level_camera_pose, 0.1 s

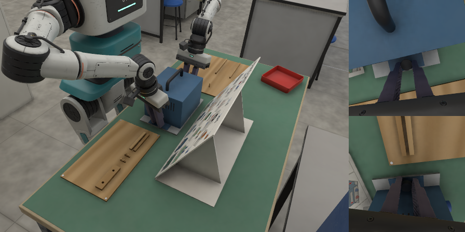R -26 663 740, 18 97 19, -72 0 69, 22. L 82 662 937, -14 97 -21, -84 0 55, 23. Base. Camera 686, 3 65 76, 100 -5 0
R494666435518597519428500569022 L521665484486597479416500555023 B500500500

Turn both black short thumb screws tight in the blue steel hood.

R494666435518597518429500571000 L521666484486597479417500556000
